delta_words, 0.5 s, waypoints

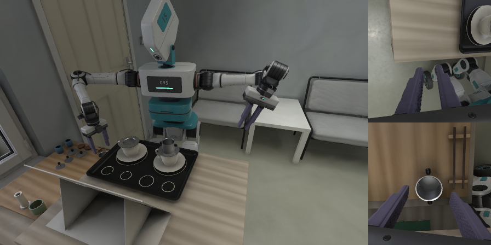R -505 668 869, 1 100 0, 51 0 86, 78. L 253 434 705, -33 94 6, -93 -34 16, 24. Base. Camera 1438, -1 50 86, 100 3 0

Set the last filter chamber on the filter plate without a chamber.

R down 59 near 1 cw 1 L right 0 B500500500
